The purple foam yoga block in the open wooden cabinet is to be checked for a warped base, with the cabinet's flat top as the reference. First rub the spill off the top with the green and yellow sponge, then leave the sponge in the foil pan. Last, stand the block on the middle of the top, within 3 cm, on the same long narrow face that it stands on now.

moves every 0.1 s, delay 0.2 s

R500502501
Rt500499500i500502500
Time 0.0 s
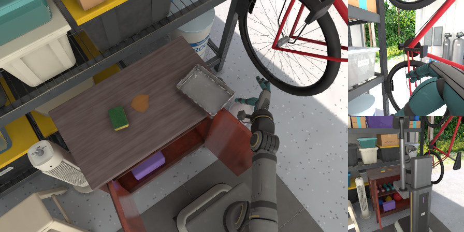C569 R560704355460560569571472565081t513490603i518589604m503590605e550683227

Rt500493497i500508496m500505498
Rt500487493i500511494m500512494
Rt499484489i500517488m500516489
Rt500486489i500516489m500515489
Rt500491492i500511491m500510491
Ri500506494
Ri500502497
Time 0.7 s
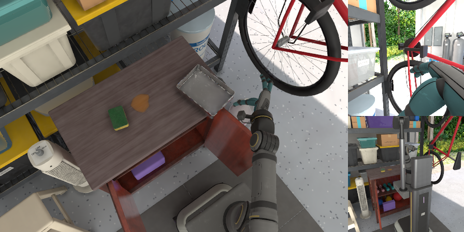C569 R560704355460560569571472565081t512472592i518606594m503607594e550683227

hold
R499501502
R496502505499498500500
R489503509498495501500
R481504515497491502500
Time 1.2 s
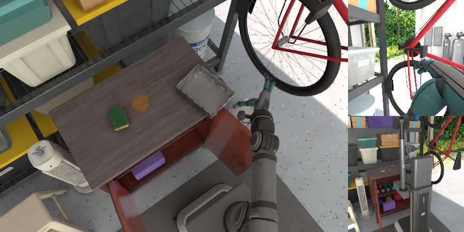C569 R560704355460560569571472565081t512469589i518610590m503610591e550683228

R472506521495487503500
R462509528494483503500e521486532
R451513532493480503500
R441517535493477503500
R431523536492475503500
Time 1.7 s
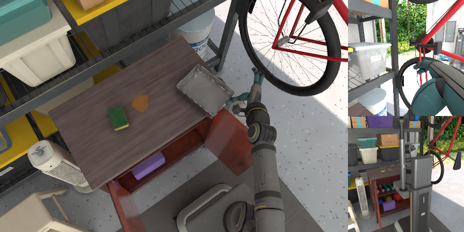C569 R549706362448563558560479577081t512469589i518610590m503610591e557678238

R422530535492473502500
R413538532492471502500
R406545526492470501500
R402551519493470500500e485515571
R400557511494471499500e475522566
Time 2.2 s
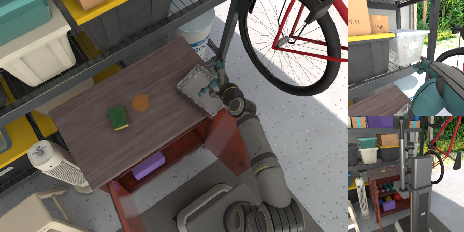C569 R518716374431567527528491595081t512469589i518610590m503610591e562676265

R400561501496472498500e467527559
R404564493497474498500e462531550
R411563485498476498500e461533541
R422559480499479498500e462532531
R433553478499481498500e465530523
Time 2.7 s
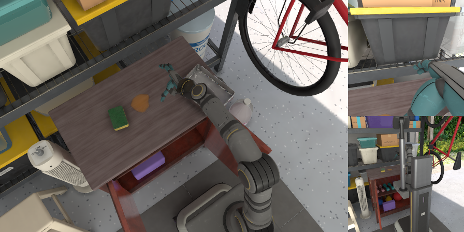C569 R478740375429570493488499599081t512469589i518610590m503610591e549687289

R447545478500485498500e470526515
R460535482500489499500e477520510
R475523487500493500500e485513505
R487512493500496500500
hold
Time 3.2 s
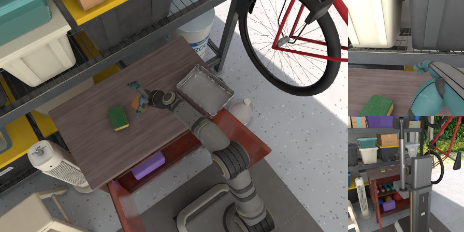C569 R454759366435572476466500594081t512469589i518610590m503610591e537697296

hold
hold
hold
hold
hold
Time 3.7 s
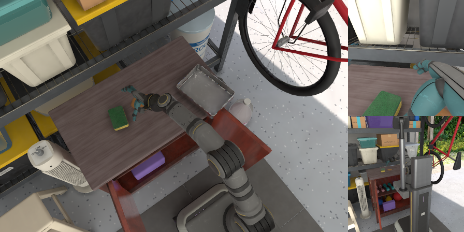C569 R451761365435572474463500593081t512469589i518610590m503610591e536698296

R501502500
R502503500
hold
hold
hold
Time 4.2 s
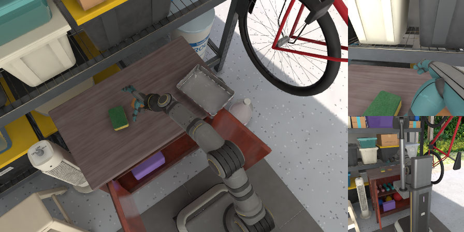C569 R452761365435572474464500593081t512469589i518610590m503610591e536698296

R491513497t500502502i500498502m500498502
R482525495t500504504i500495504m500495504
R475536492m500496504
R474540492t500503503i500496503m500496503
R477537493t500501500i500499501m501500500
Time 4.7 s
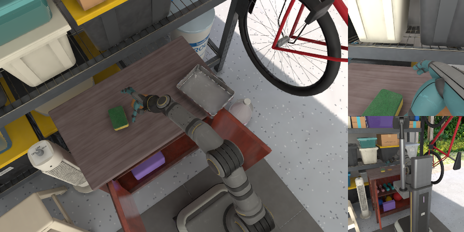C569 R448766364435572474463500593081t513471592i518607592m503607593e534702298

R482533494t500507504i500495503m500497501
R487527495t500501501i500500501m500499501
R491524496t500504502i500496502m500497501
R495516498t500498499i500502499m500501500
R498510499i500501499m500501500
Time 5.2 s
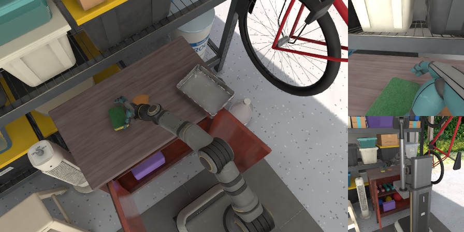C569 R440778361435572474463501593081t513476595i518603595m504604595e531709302

hold
hold
hold
Rt502500501i501495505m500495506
Rt504506505i501494504m500491505
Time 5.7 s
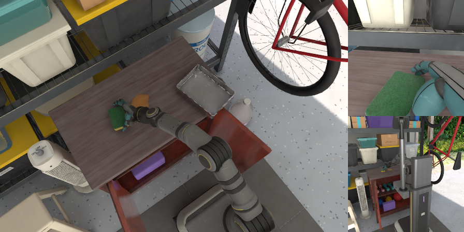C569 R439782361435572474464500593081t513475595i518604595m504605596e530712303

Rt505514509i500490506m500488505
Rt499515507i500487505m500486504
Rt496515505i500489505m500488504
Rt496512503i500489504m500489503
Ri499491503m500491502
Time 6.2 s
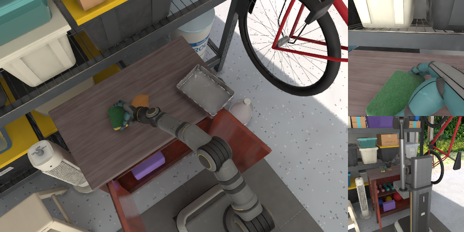C569 R439782361435572474464500593081t516485602i518594601m504593602e530712303

Rt499505501
Rt499505501
Rt499505501
hold
hold
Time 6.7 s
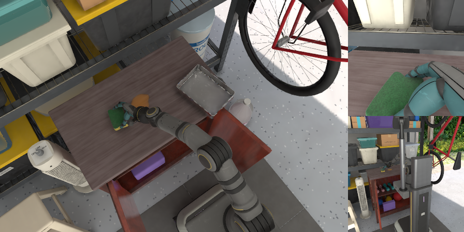C569 R439782361435572474464500593079t513493604i518584605m504584605e531712303

R501489501500501500500
R502478503500502500500
R504476508500507500500
R507482514500512500500
R509492518500517500500
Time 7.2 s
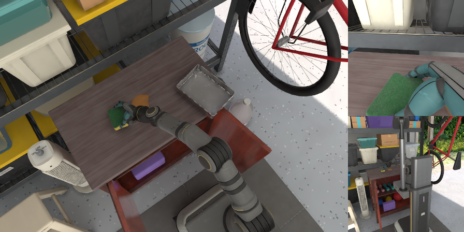C569 R439778361435572475465500594077t513493604i518583605m504584605e530709301

R511500521500520500500
R511504521500520500500
R511506521500520500500
R509506518500517499500e477503481
R507504514501514500500e474504478
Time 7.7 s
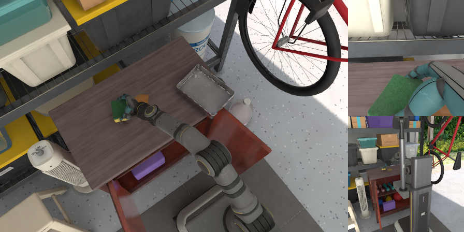C569 R443775370431572492489501599077t513493604i518583605m504584605e527708298

R504501509e480503482
R502500504e490500489
Re496499495
Re499498498
hold
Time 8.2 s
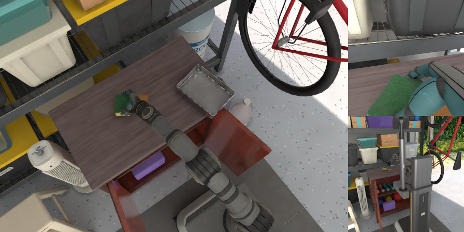C569 R444776375430572502503500600077t513493604i518583605m504584605e521709293

hold
hold
R505512500e518498517
R508519499500501499500e532501530
R515519500500500500500e542501536
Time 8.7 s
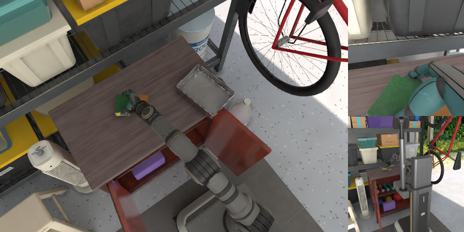C569 R444776375431572503504500600077t513493604i518583605m504584605e521710294

R521513499
R532509499
R541506498500500501500
R549504498
R552502497
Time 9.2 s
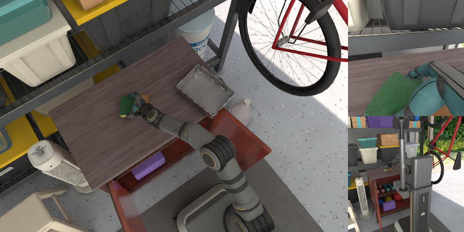C569 R452782375431572503504500600078t514493604i518583605m504583605e539709306

R550502501
R544502508
R522503514
R496504516
R472504514
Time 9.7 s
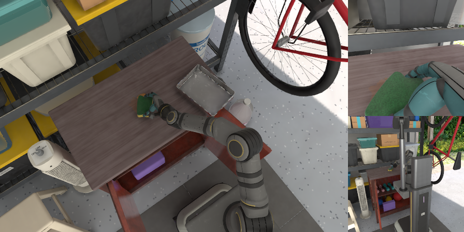C569 R470782375430572504505499600078t514493604i518583605m504583605e554706309

R457503509
R450503505
R447503503
R456503509
R469501518
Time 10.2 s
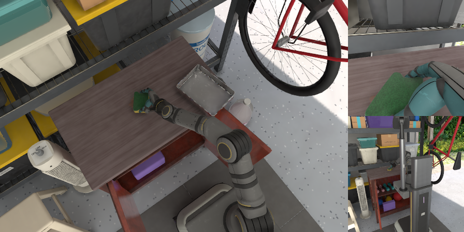C569 R459783380431572503504500600078t513493604i518583605m504583605e538711307

R494501518
R519501512
R539502505
R550501501
R552497498
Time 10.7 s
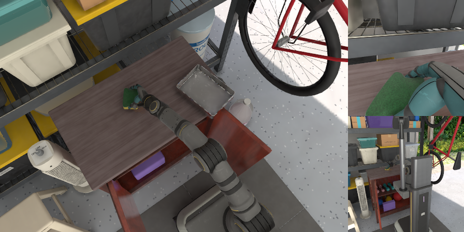C569 R454783385431572503504501600078t514492604i518583605m504582605e534714306

R551494497
R540481497
R525467498500499500500
R520457499
R525457501
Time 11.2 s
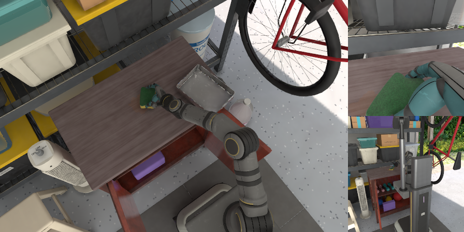C569 R472781385431572503505500600078t513493604i518583605m504583605e553709311

R541468504500499499500
R556482507
R566494508499499498500
R571500508
R571501507
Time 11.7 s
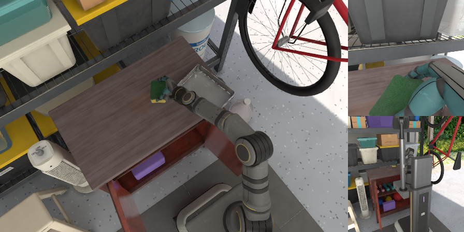C569 R488766387431573503504499600077t513493604i518583605m504583605e563697303

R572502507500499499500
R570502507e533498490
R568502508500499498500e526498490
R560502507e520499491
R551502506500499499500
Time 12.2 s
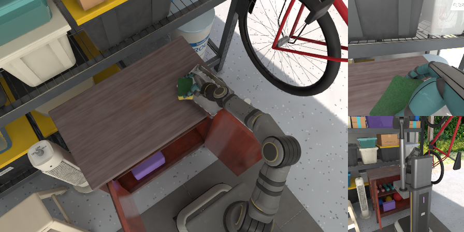C569 R517766390433574502503500600077t513493604i517583605m504583605e580696300

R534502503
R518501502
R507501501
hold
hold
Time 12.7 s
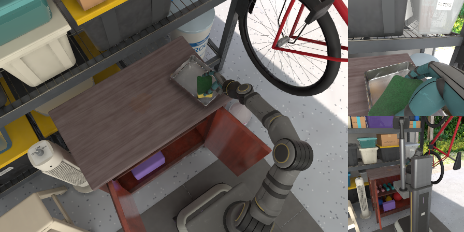C569 R533766392433574501502500600077t513493604i517583605m504583605e585697299

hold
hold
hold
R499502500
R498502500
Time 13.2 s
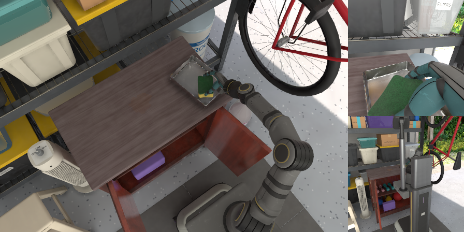C569 R534766392433575501502500600077t513493604i517583605m504583605e585697299

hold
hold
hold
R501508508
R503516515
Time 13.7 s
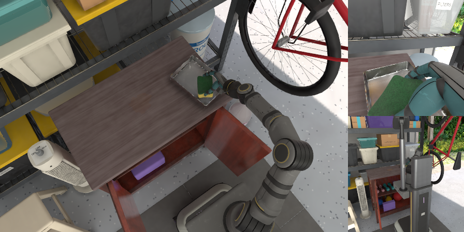C569 R533766392433575501502500600077t513493604i517583605m504583605e585697299

R503524517
R504527513
R505526505
R507521498
R509514492
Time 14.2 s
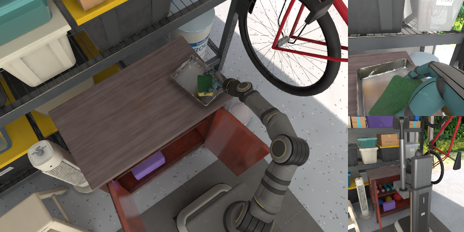C569 R534773397433574501502500600077t513493604i517583605m504583605e586704305

R512508489
R513504487
R513502487
R513502487
R511502489
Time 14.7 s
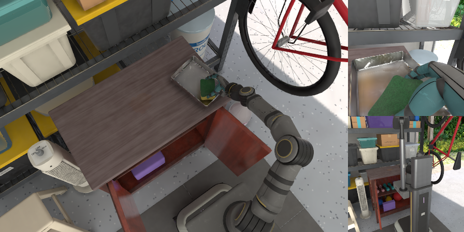C569 R539777394433575501502500600077t513493604i517583605m504583605e591705302

R503503496
R492503503
R485505510
R482506512
R484508512
